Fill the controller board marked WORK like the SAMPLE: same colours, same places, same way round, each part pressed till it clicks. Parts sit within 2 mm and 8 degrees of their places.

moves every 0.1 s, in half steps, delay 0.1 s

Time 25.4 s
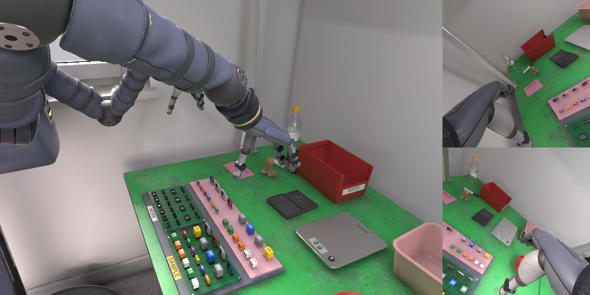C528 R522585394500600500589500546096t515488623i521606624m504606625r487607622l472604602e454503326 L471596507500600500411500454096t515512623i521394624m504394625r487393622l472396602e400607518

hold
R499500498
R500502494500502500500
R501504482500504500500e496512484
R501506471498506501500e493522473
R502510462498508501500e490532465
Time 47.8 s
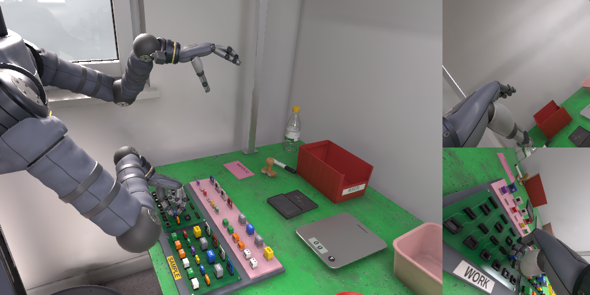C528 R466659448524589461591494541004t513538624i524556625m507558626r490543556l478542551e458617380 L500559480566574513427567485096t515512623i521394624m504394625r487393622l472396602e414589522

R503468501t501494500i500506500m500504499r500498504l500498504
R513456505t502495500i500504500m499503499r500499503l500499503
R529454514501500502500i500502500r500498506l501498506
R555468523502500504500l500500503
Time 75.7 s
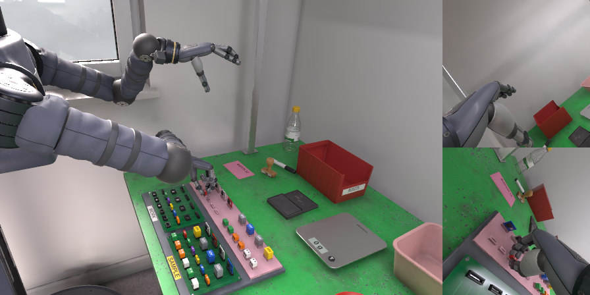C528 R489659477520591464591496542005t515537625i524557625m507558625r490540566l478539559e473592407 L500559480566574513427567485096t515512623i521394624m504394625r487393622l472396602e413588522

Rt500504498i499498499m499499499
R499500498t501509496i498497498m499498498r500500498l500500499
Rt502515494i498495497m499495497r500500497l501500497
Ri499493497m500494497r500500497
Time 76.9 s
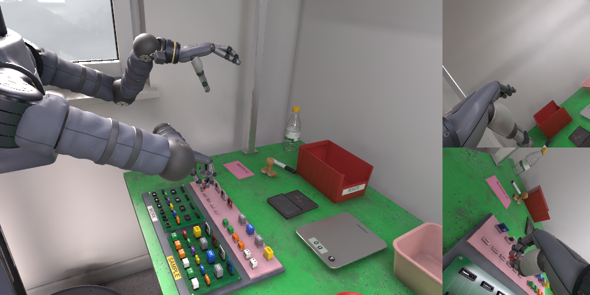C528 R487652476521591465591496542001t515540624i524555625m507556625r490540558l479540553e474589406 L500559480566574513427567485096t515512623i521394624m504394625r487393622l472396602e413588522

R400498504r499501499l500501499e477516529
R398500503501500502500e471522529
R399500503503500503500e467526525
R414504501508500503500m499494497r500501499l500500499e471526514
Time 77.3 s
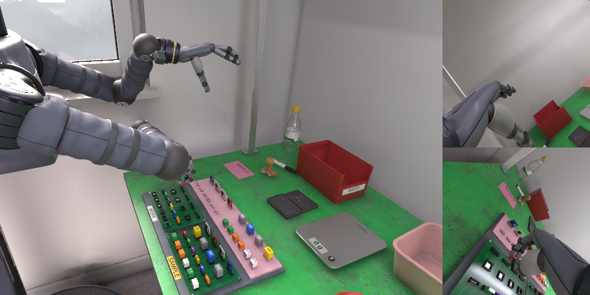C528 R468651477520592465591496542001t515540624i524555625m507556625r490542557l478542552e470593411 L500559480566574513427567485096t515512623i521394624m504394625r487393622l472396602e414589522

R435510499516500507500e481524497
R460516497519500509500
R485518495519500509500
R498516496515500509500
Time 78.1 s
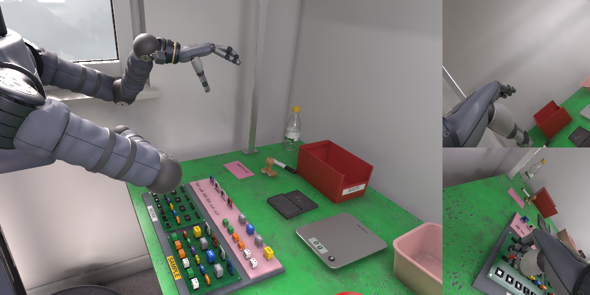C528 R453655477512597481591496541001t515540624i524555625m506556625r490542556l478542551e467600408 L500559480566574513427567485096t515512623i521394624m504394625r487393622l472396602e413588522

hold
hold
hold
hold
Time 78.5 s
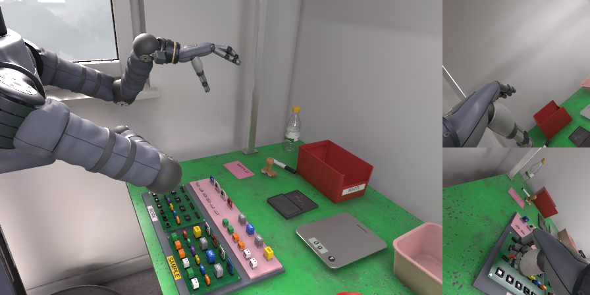C528 R453656477512597481591497541001t515540624i524555625m506556625r490542556l478542551e467600408 L500559480566574513427567485096t515512623i521394624m504394625r487393622l472396602e413588522

R496506502501506493500t502519492i497490496m499491495r500501500
R496512502501510487500t503523490i497488495m499489494
R496512502500508489500t503523490i497487495
R498510501498504494500
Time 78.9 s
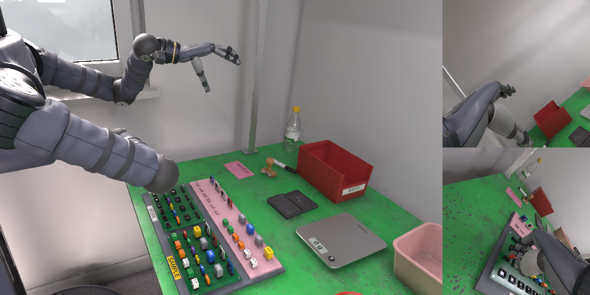C528 R452657477517597481592491537000t515540624i524555625m506555624r490543556l478542551e465601410 L500559480566574513427567485096t515512623i521394624m504394625r487393622l472396602e413588522

R497510503486504493500e479510522
R497512508476504490500e461516536
R495512509474504489500e454520534
R495514504477504492500e458520524
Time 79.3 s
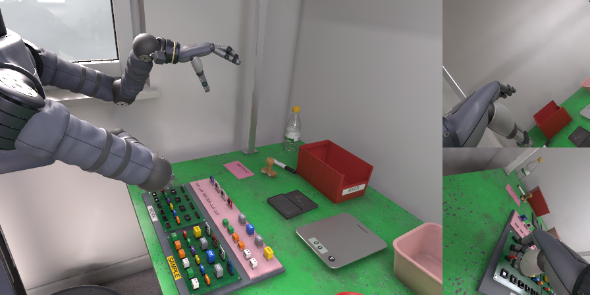C528 R452658478522593470593489536000t514540624i524554625m506555624r490543556l478542551e460603414 L500558479566574513427567485096t515512623i521394624m504394625r487393622l472396602e413589522

Re475514513
R499512498496500500500
R499510498498500501500
hold
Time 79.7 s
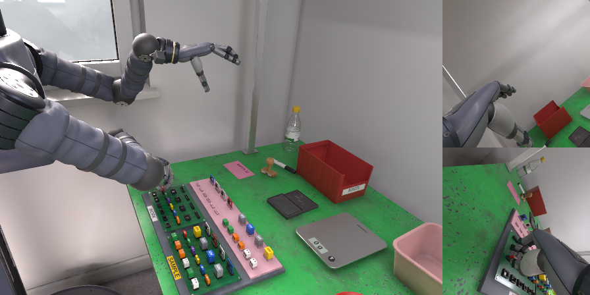C528 R452658479525589462593489535000t514540624i524554625m506555624r490543556l478542551e454605418 L500558479566574513427567485096t515512623i521394624m504394625r487393622l472396602e413588522

Rt505528486i497485493m500487494
R498512496501500497500t508541475i495478488m499481489
R498514496t509543473i494477488m498480489e490516491
R498518496501500497500t509543472i494478488m497479488e487522488
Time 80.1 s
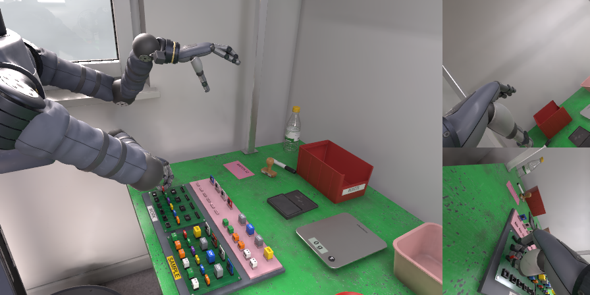C528 R452659479526589463593487535000t513541624i524553625m507556624r490543556l478542551e454605418 L500559479566574513427567485096t515512623i521394624m504394625r487393622l472396602e413588522

R498524494e486520486
R498530494e486520486
R499532492e488520486
R501530491e490516487
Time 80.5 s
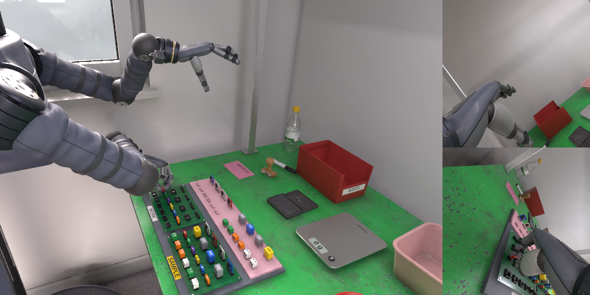C528 R451660479528589463593485534000t512542623i523554625m507556624r490543556l478542551e451608417 L500558479566574513427567485096t515512623i521394624m504394625r487393622l472396602e413588522

hold
hold
R500528489
Rt510539475i496479489m498479488
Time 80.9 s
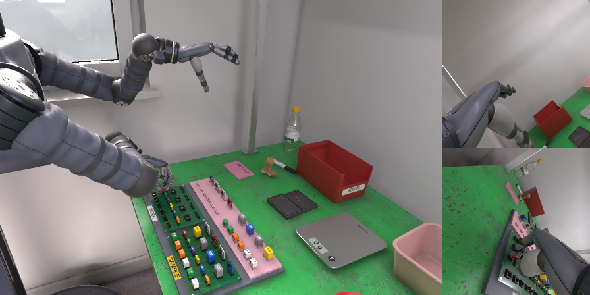C528 R451660479528589464593485534000t511543622i523554625m507557624r490543556l478542551e450609417 L500558479566574513427567485096t515512623i521394624m504394625r487393622l472396602e413589522

R501522491t508533482i497483492m498482491
R500514496t508527487i498486494m499485493e494512490
R501506497t507523490i497488495m500486494e492512490
R503496497t508518492i496495498m499485493e494510492
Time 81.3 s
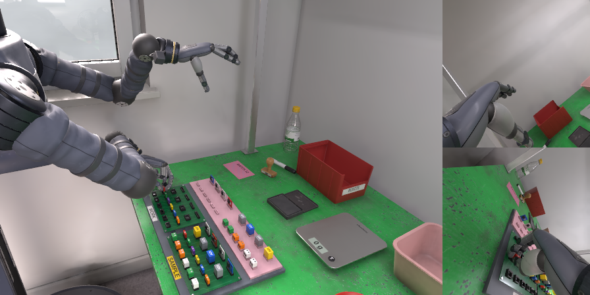C528 R451660480527589463593486535000t510546621i525550624m508560626r490543556l478542551e450610416 L500559480566574513427567485096t515512623i521394624m504394625r487393622l472396602e413589522

R503492497t508514494i497495498e492508492
R503488497t508513494i498496498m497484492e487514488
R498486501501498502500t504510496i499497499e469528483
R500486500t503508497i499496499m499485493e454538478
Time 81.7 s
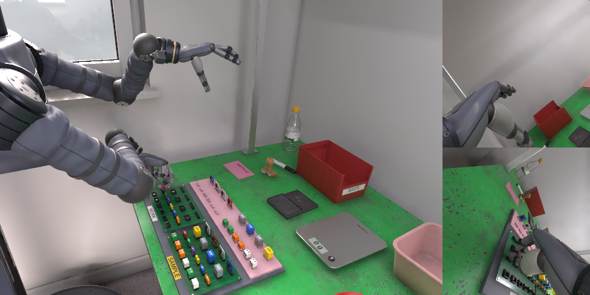C528 R451658479527589463593487535000t513547621i523550624m506560626r490543556l478542551e448612415 L500558480566574513427567485096t515512623i521394624m504394625r487393622l472396602e414588522

R501492497500500500500i499496498e463528485
Rm500487493
hold
Rt502509497i499498499
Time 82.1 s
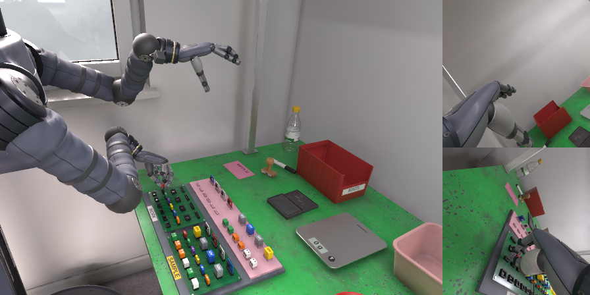C528 R451656479526589463593487535000t513546622i523549623m507559626r490543556l478542551e441618412 L500558480566574513427567485096t515512623i521394624m504394625r487393622l472396602e413588522

hold
Rt502508497
hold
hold
R500492500e491504499
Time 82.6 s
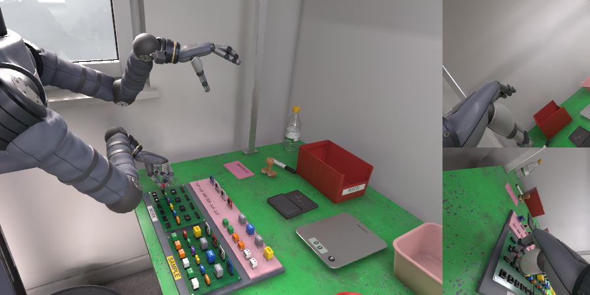C528 R451656479526589463593487535000t513546622i523550623m507560626r490543556l478542551e441617412 L500558480566574513427567485096t515512623i521394624m504394625r487393622l472396602e413588522

R500484500e486508497
Re488506498
R499496498
hold
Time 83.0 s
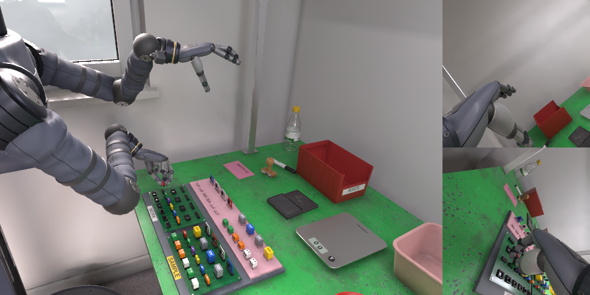C528 R451654479526589463593487535000t513546622i523550623m507560626r490543556l478542551e439619411 L500558480566574513427567485096t515512623i521394624m504394625r487393622l472396602e413588522

hold
R503484501e484508498
R502482499e481510497
hold
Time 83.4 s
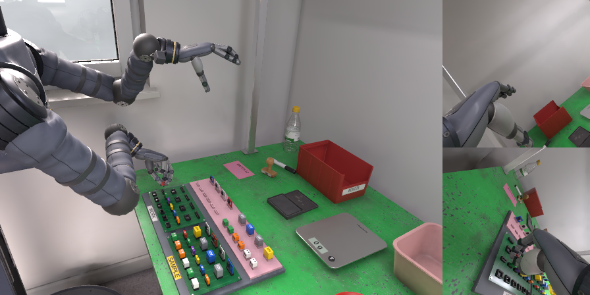C528 R452653479526589463593487535000t513546622i523550623m507560626r490543556l478542551e438619411 L500559480566574513427567485096t515512623i521394624m504394625r487393622l472396602e413588522

R500498500
Rt501507497
hold
hold
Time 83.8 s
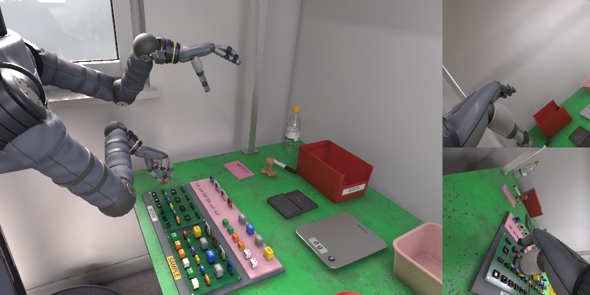C528 R452652479526589463593487535000t513546622i523550623m507560626r490543556l478542551e437620411 L500559480566574513427567485096t515512623i521394624m504394625r487393622l472396602e413588522

R506502500504496500500
R518504497509490501500e528500478
R531506491515486500500e548498459
R539506490520482501500e542504444
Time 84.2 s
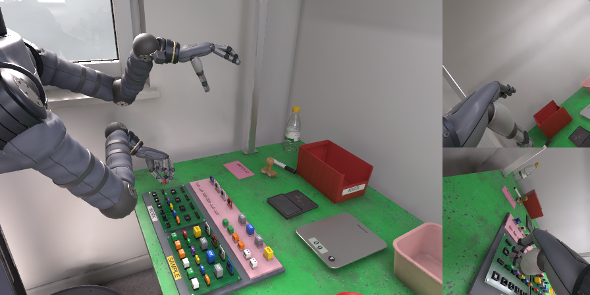C528 R453652479527590467592486538000t513546622i523550623m507559626r490543556l478542551e439620408 L500559480566574513427567485096t515512623i521394624m504394625r487393622l472396602e413588522

R537506491518480501500e529506440
R532504493516482502500
R530504494516486502500
R530506494516486502500
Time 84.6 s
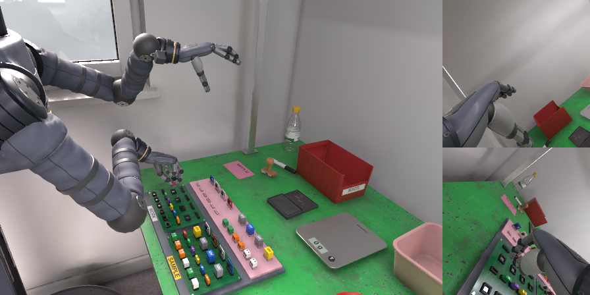C528 R461653478530594482586481547000t513546622i523550623m507559626r490543556l478542551e447620397 L500558480566574513427567485096t515512623i521394624m504394625r487393622l472396602e413588522

R534506493518484501500t501507498m498486492
R536506492518484501500
R536506492517484499500
R536506494518482501500
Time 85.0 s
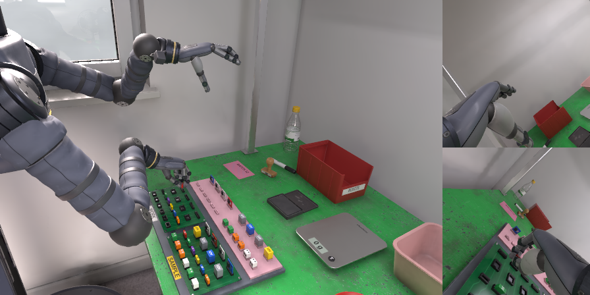C528 R468655477530595497581476554000t513545622i523550623m506559626r490543556l478542551e452620386 L500559480566574513427567485096t515512623i521394624m504394625r487393622l472396602e413588522

R544508492520478502500
R550510490524476501500
R549510488524476501500e531474433
R544508491522478502500
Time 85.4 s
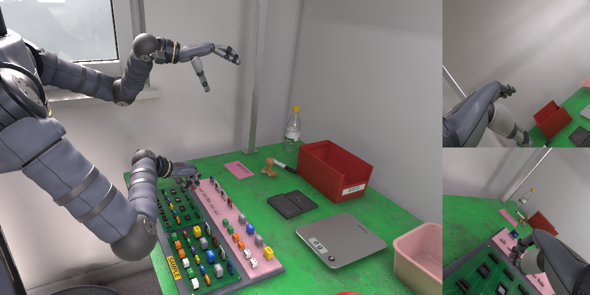C528 R477656476528595516572468562000t512545622i523550623m506559626r490543556l478542551e457617373 L500559480566574513427567485096t515512623i521394624m504394625r487393622l472396602e413588522

R536504494518482501500
R526504496513486501500
R520504496512490502500
R514502498509494501500
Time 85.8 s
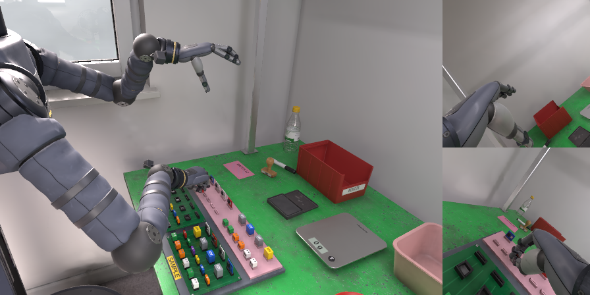C528 R485658475524592532563460567000t512545622i523550623m506559626r490543556l478542551e462612363 L500559480566574513427567485096t515512623i521394624m504394625r487393622l472396602e413589522

R508502499t500507497
R504502498502498499500
hold
R500500500
